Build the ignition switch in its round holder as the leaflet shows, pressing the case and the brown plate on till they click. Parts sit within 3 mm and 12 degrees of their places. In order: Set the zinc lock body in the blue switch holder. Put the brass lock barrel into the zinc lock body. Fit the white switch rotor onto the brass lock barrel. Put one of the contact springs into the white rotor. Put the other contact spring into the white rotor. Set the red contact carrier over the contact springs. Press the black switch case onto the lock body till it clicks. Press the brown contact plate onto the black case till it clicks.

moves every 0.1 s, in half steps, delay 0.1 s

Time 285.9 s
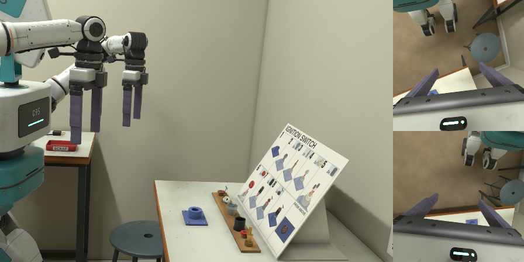C513 R438578531500600500511500599128e380525485 L454586628501600500512500599128e414531692

hold
B505500505
B518500516
B533501530
L506504501 B545502541
R504502502 L502502503 B550502546
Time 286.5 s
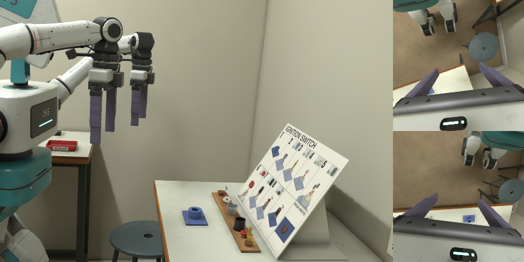C513 R452577536500600500505500600128e393525486 L461586634501600500505500600128e417531694

B547502543
B538501535
B523500521
hold
L498498497 B499501500
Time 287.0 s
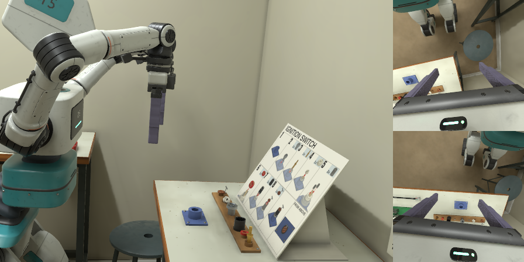C513 R480578549499600500492500600128e431525493 L476587648500600500493500600128e424531702

R496498498 L498498497 B499501500
B502500502
B504499504
B505500505
B506500505
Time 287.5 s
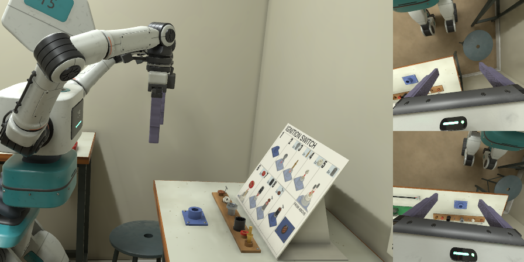C513 R480578549500600500491500600128e432526493 L476586648501600500492500600128e425531702

B507500506
B508500507
B508500507
B509500508
B509500509
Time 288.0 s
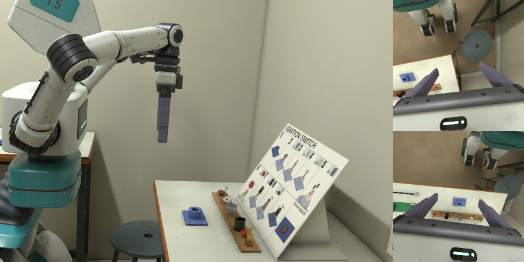C513 R485578552500600500489500599128e438526495 L478586651501600500489500599128e426531704

B509500509
B510500509
B511500509
B511500509
B510500510
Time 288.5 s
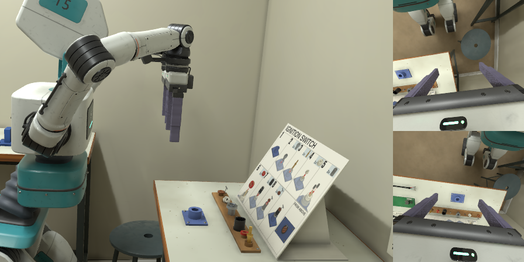C513 R492578557500600500485500599128e447526498 L482586655501600500486500599128e427531706

B510500510
B510500509
B510501509
B510501509
B509500509
